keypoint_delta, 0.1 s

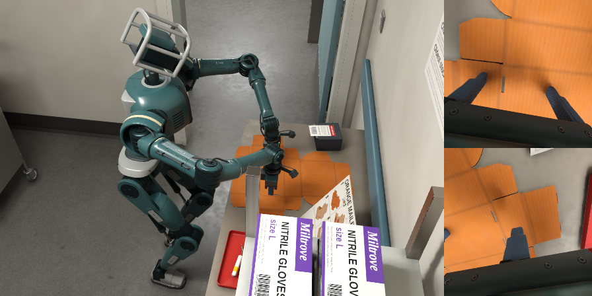R 159 1326 1195, 0 100 0, -16 0 -99, 0. L 209 1393 1445, 18 98 -4, -20 0 -98, 110. Base. Camera 1410, -2 67 74, 100 3 0

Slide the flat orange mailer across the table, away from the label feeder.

R493500501500500505500500496 L481507505489498492504502498 B500500500
